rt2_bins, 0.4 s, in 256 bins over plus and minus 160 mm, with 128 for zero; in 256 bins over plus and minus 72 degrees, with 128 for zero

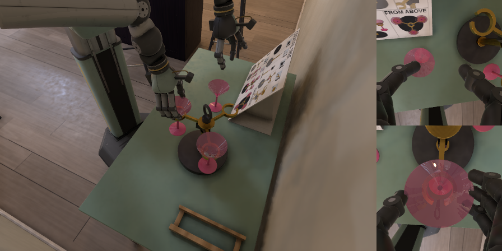R 507 -26 234, 28 15 -95, 48 -88 0, 80, tips 0 -51 145, 23 45 147, 0 46 146, -23 38 146. L 519 202 303, 30 -2 -95, 21 -97 9, 51, tips 0 35 145, 23 -99 132, 0 -33 147, -23 -102 129. Base. Camera 869 -332 761, -42 42 -80, 69 72 1

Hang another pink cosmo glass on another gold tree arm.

0 128 128 128 128 128 128 122 128 128 128 128 128 128 128 128 128 128 128 128 128 128 128 128 128 128 3 128 158 128 128 150 140 128 97 127 128 150 142 128 128 128
